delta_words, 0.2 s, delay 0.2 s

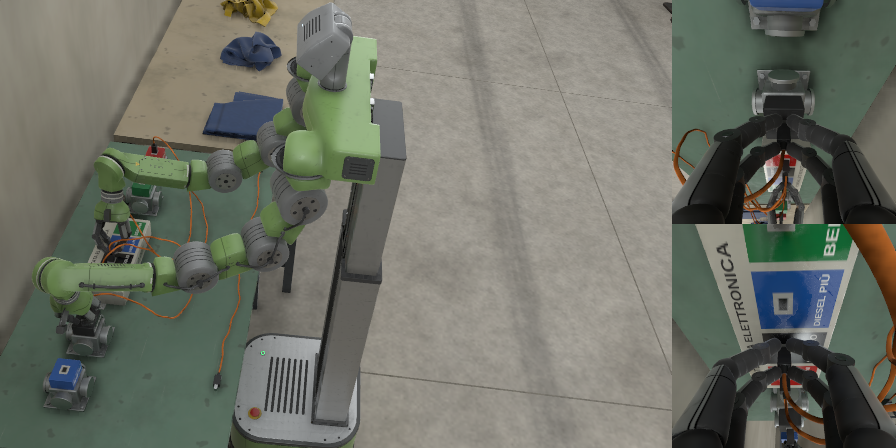R -481 1406 1335, -2 94 -33, 100 1 -4, 4, tips 18 -10 147, 18 10 146, -18 11 146, -18 -11 146. L -483 1367 1055, 0 94 34, -100 -2 5, 4, tips 18 10 146, 18 -10 147, -18 -11 146, -18 11 146. Base. Camera 1502, 8 68 73, 99 -12 0

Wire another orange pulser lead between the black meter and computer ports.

R left 1 up 8 away 9 tipaway 1 tipright 1 open 31t500484500i500516500m500519501r500479501 L left 1 up 6 near 9 tipnear 1 tipright 1 open 31t500516500i500484500m500481501r500521501 B500500500
